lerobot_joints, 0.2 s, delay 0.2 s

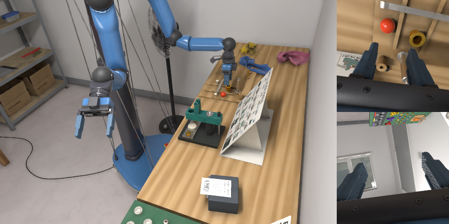R joints 63 -6 131 -8 -61 7, 279 -656 1168, 31 -85 -42, 94 34 0, 94. L joints -2 12 83 0 -94 2, 518 203 894, 2 0 -100, 0 100 0, 50. Torso joints 809. Base. Camera 802 -1102 1717, -37 70 -61, 91 40 -10
{"right_j1.pos": 62.6, "right_j2.pos": -5.5, "right_j3.pos": 130.9, "right_j4.pos": -7.6, "right_j5.pos": -60.8, "right_j6.pos": 7.0, "right_grip.pos": 100, "left_j1.pos": -1.6, "left_j2.pos": 12.3, "left_j3.pos": 82.7, "left_j4.pos": 0.1, "left_j5.pos": -93.7, "left_j6.pos": 1.7, "left_grip.pos": 53, "t1.pos": 809.3, "forward.pos": 0.0, "left.pos": 0.0, "turn_left.pos": 0.0}

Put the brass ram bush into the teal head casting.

{"right_j1.pos": 62.6, "right_j2.pos": -5.5, "right_j3.pos": 130.8, "right_j4.pos": -7.6, "right_j5.pos": -60.8, "right_j6.pos": 7.0, "right_grip.pos": 100, "left_j1.pos": 5.2, "left_j2.pos": 12.4, "left_j3.pos": 79.3, "left_j4.pos": -0.2, "left_j5.pos": -91.7, "left_j6.pos": -5.0, "left_grip.pos": 53, "t1.pos": 809.3, "forward.pos": 0.0, "left.pos": 0.0, "turn_left.pos": 0.0}
